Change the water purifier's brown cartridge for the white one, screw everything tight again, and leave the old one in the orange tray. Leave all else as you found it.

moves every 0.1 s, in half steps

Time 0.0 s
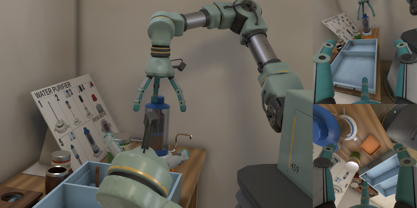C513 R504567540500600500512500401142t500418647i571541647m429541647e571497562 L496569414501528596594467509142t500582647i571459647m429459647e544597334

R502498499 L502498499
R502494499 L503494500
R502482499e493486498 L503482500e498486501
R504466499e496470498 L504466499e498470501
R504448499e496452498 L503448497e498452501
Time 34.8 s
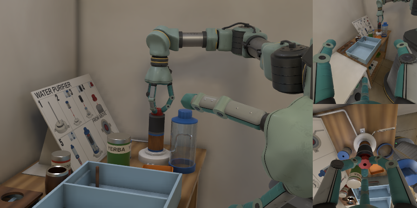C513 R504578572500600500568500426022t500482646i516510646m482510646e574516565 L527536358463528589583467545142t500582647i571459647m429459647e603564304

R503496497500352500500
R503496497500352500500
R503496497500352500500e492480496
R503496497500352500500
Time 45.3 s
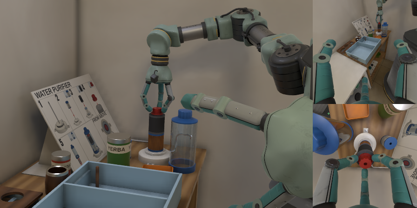C513 R504577571500600500424500565040t500473646i525514647m476514646e573504562 L527536358463528589583467545142t500582647i571459647m429459647e603564304

R503500497
hold
R502500499
hold
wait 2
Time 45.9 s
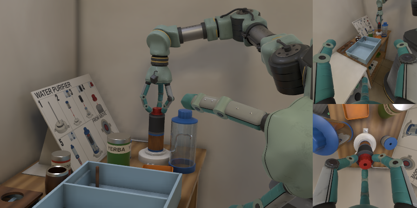C513 R504578571500600500424500565040t500473646i525514647m476514646e573504562 L527536358463528589583467545142t500582647i571459647m429459647e603564304

R503496497500544500500
R504496499500590500500
R504496499500630500500e497510503
R503496500500642500500
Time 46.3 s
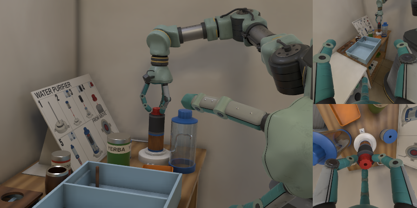C513 R504578571500600500453500589040t500473646i525514647m476514646e573504562 L527536358463528589583467545142t500582647i571459647m429459647e603564304

R502498499500646500500e498518504
R503498500500646500500
R503498497500646500500e499524506
R504496499500646500500
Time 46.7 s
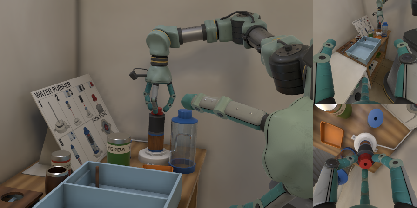C513 R504578571500600500533500595040t500473646i525514647m476514646e573507563 L527536358463528589583467545142t500582647i571459647m429459647e603564304

R503496500500646500500
R503496500500646500500e498520504
R503496500500646500500
R503496497500646500500
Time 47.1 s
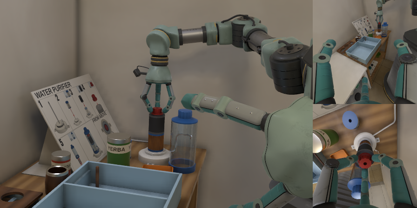C513 R504578571500600499591500541040t500473646i525514647m476514646e574510564 L527536358463528589583467545142t500582647i571459647m429459647e603564304

R503496497500646500500e498522504
R503498497502646499500
R502498499502646499500
R503498500502646499500e497524503
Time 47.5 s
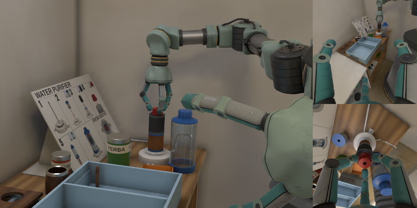C513 R504578571500600500592500461040t500473646i525514647m476514646e574513564 L527536358463528589583467545142t500582647i571459647m429459647e603564304

R503496500500646500500
R503496500501646502500
R503496500500646500500e500528503
R504498499500646500500
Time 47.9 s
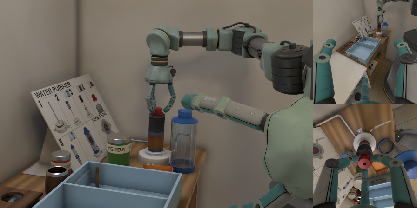C513 R504578571500600500535500406040t500473646i525514647m476514646e574517565 L527536358463528589583467545142t500582647i571459647m429459647e603564304

R503498497500646500500
R502498499500646500500e494532502
R502496499500646500500
R503496500500646500500
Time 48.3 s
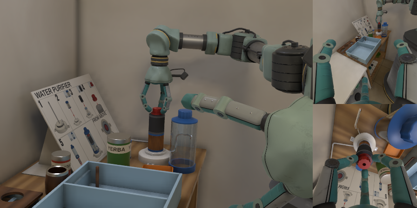C513 R504578571500600500455500411040t500473646i525514647m476514646e574522565 L527536358463528589583467545142t500582647i571459647m429459647e603564304

R504496499500646500500e496532501
R504498499500644500500
R503498497500644500500
R502496499500646500500e492534499 Le497498500
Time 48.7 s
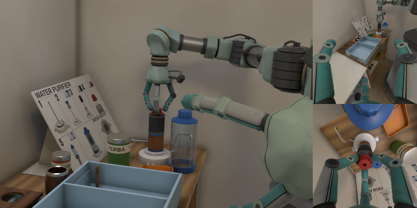C513 R504578571500600500404500471040t500473646i525514647m476514646e574527565 L527536358463528589583467545142t500582647i571459647m429459647e603564304

R503496500500646500500
R503496500500638500500t500503500i496498500m503498500
R503498500500600500500t500511500i489494500m510494500
Rt500511500
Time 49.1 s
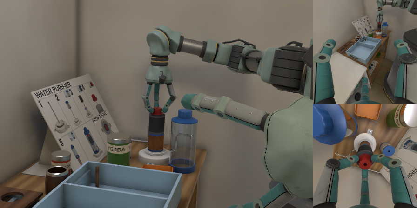C513 R504578571500600500411500546032t500476646i521512647m479512646e573532565 L527536358463528589583467545142t500582647i571459647m429459647e603564304

Rt500503500i498499499m502499500
R503496497t500506497i491495495m509495495
Rt500515492i479488487m520488487
Rt500523487i470483479m529482479
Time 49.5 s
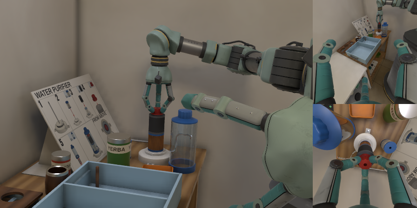C513 R504578571500600500415500553024t500481646i517509646m482510646e573532565 L527536358463528589583467545142t500582647i571459647m429459647e603564304

Rt500522487
Rt500516491i478489486m523487486
Rt500514493i480490489m521488488
hold
R504492499i480490488
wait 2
R504492499t500516492i478489487m523487486
hold
Rt500518490i476487484m525485483
Rt500520489i473486482m528484481
R504492499500476500500t500522488i472485480m529483480
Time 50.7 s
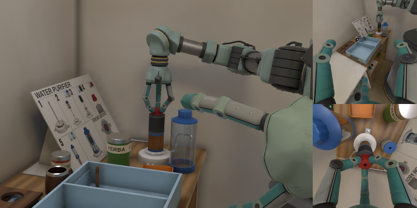C513 R504578571500600500415500553022t500482645i516509646m482510646e573532565 L527536358463528589583467545142t500582647i571459647m429459647e603564304

R504492499500432500500e500486500
R504492499500390500500e498476501
R504492499500364500500e501470502
R503492497500356500500e500468500
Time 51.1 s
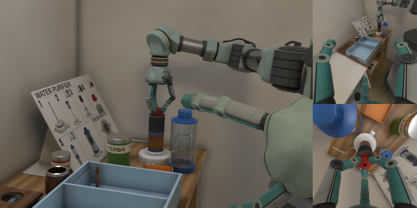C513 R504578571500600500400500508022t500482645i516509646m482510646e574529565 L527536359463528589583467545142t500582647i571459647m429459647e603564304

R503490497500354500500e499466498
R503492497500354500500e502466499
R503492497500354500500e499464498
R503492497500356500500e496468498
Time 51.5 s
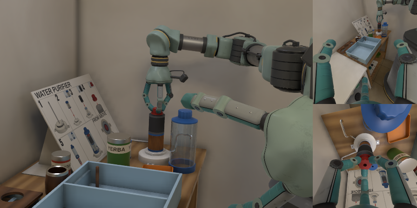C513 R504578571500600500426500433022t500482645i516509646m482509646e574524565 L527536359463528589583467545142t500582647i571459647m429459647e603564304

R503490497500356500500e496470498
R503490497498354501500
R505492496498354501500
R503492495500354500500e495470497
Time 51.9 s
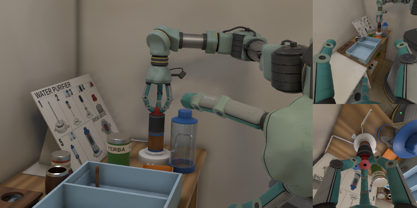C513 R504578572500600500498500400022t500481646i516508646m482509646e575519565 L527536359463528589583467545142t500582647i571459647m429459647e603564304

R503492495500354500500e492474496
R503490495500354500500t500522487i473487481m530485479e492476496
R503490495500354500500e492476496
R506490495500354500500e495478497
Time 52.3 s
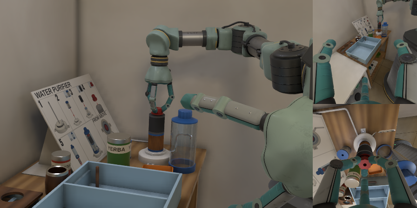C513 R504578572500600500572500430022t500481646i516508646m482509646e574515564 L527536359463528589583467545142t500582647i571459647m429459647e603564304

R506492495500354500500
R506490495500354500500
R506490495499354498500
R506490495499354498500e493480495
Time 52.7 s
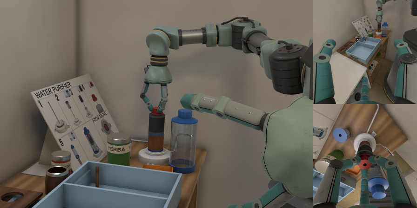C513 R503578572500600501600500505022t500481645i516508646m483509646e574511564 L527536359463528589583467545142t500582647i571459647m429459647e604564304

R507490496499356498500e496482495
R507490496500356500500e495486497
R507490496500356500500e495486497
R509490498500354500500
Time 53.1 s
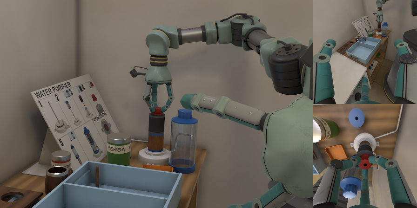C513 R503578571500600500565499576022t500482645i517509646m483510646e573508563 L527536359463528589583467545142t500582647i571459647m429459647e604564304

R507490499500354500500
R507490499500354500500
R507490499500354500500e495488497
R507490499500356500500e495490497
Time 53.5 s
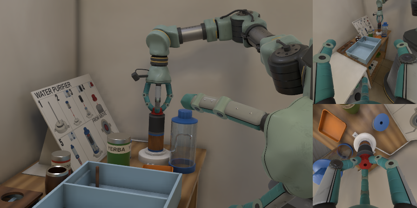C513 R504578571500600500489500599022t500482645i517509646m483510646e573505562 L527536358463528589583467545142t500582647i571459647m429459647e604564304

R506490501500356500500i471487481m528483480e493492498
R506490501500378500500t500511495i484493492m516491492e492490496
R504490499500420500500t500500501i500499500m501500500
R504492499500462500500t500499500i501500500m499501500
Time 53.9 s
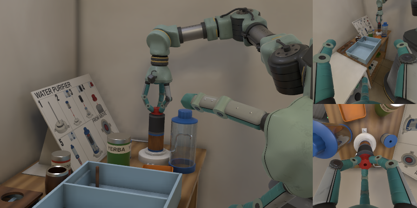C513 R504578571500600500427500569024t500481646i517510646m482510646e573504562 L527536358463528589583467545142t500582647i571459647m429459647e603564304

Rt500498499i502501499m498502499
Rt500497499i503501499m498502499
Rt500494500i505503500m496503500
Ri505503500
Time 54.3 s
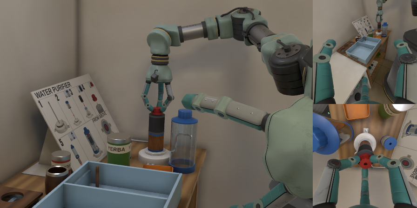C513 R504577571500600500424500565032t500477645i521511646m479512646e573503562 L527536358463528589583467545142t500582647i571459647m429459647e603564304

Rt500496501
Rt500498501
Ri500501501
Rt500499500
R503498500
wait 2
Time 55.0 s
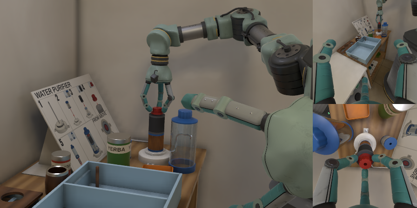C513 R504577571500600500424500565039t500472646i524514647m477514646e573504562 L527536358463528589583467545142t500582647i571459647m429459647e603564304

hold
R503498497500544500500
R503498497500590500500
R503498497500628500500e498514504
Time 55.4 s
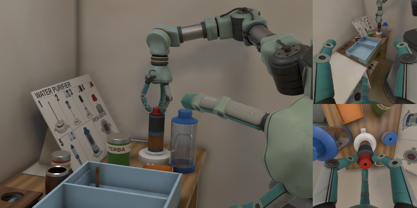C513 R504577571500600500445500583039t500472646i524514647m477514646e573504562 L527536358463528589583467545142t500582647i571459647m429459647e603564304

R503496500500642500500
R503496500500646500500m499500500
R503496500500646500500e498518504
R504498499500646500500
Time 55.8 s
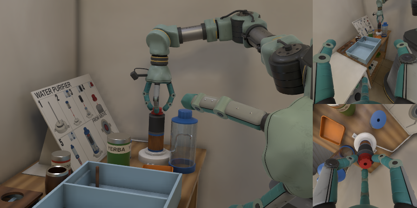C513 R504577571500600500522500598040t500472646i524514647m476514646e573506563 L527536358463528589583467545142t500582647i571459647m429459647e603564304

R504498499501646502500
R504496499501646502500e501518504
R503496500500646500500
R502496499500646500500
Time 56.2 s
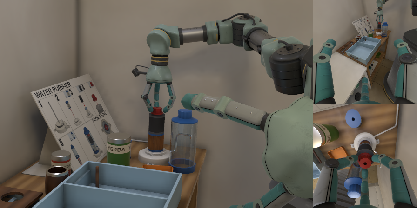C513 R504577571500600500586500551040t500472646i524514647m476514646e574509563 L527536358463528589583467545142t500582647i571459647m429459647e603564304

R503498500500646500500e495520504
R502498499500646500500
R503496497500646500500e501526504
R503496497500646500500
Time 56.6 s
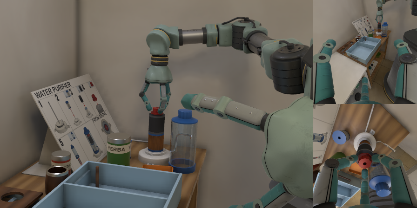C513 R504577571500600500596500472040t500472646i524514647m476514646e574512564 L527536358463528589583467545142t500582647i571459647m429459647e603564304

R504496499500646500500
R503498500500646500500e495526504
R503498500500646500500
R502498499500646500500
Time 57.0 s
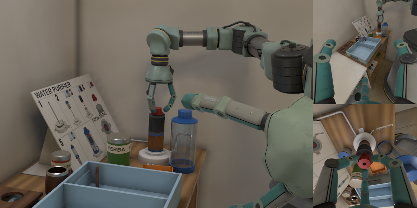C513 R504578571500600500545500411040t500472646i524514647m476514646e574516565 L527536358463528589583467545142t500582647i571459647m429459647e603564304

R502496499500644500500e497528503
R503496497500644500500
R503496497500646500500
R504496499500646500500e491530502
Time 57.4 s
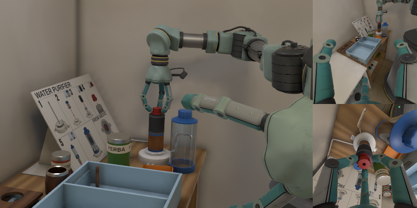C513 R504577571500600500466500406040t500472646i524514647m476514646e575520565 L527536358463528589583467545142t500582647i571459647m429459647e603564304

R503496500500646500500
R503498500500646500500
R503498500500646500500e493530501
R504498499500646500500
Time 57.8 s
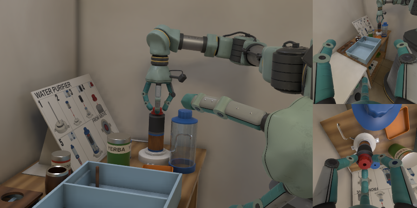C513 R504578571500600500408500461040t500472646i524514647m476514646e574525565 L527536358463528589583467545142t500582647i571459647m429459647e603564304

R504496499500646500500e492536499 Le498500501
R503496497500646500500
R502496499500638500500t500503500i496497499m503498500
R502498499500598500500t500511500i489493499m510495500
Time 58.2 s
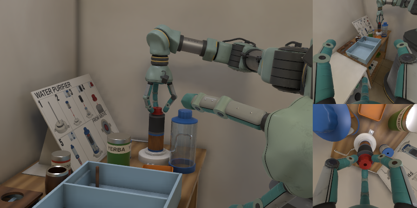C513 R504577571500600500408500539036t500474646i522513647m477513646e573530565 L527536358463528589583467545142t500582647i571459647m429459647e603564304

R503496500500554500500
Rt500505500i496498500m505498500
Rt500503497i492496495m508495495
Rt500513492i480489487m520488487
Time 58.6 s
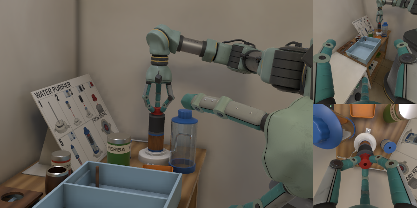C513 R504577571500600500415500552025t500480646i518510646m482511647e573531565 L527536358463528589583467545142t500582647i571459647m429459647e603564304

Rt500521487i470484478m529482479
R503496497
Rm527485481
R503494497500474500500i472485480
R503494497500432500500e500488500
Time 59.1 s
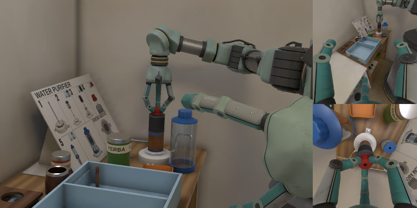C513 R504578571500600500413500550022t500482644i517509645m482509645e573531565 L527536359463528589583467545142t500582647i571459647m429459647e603564304

R503494497500390500500t500519490
R504494499500366500500
R504494499500358500500e500466500
R503494497500356500500
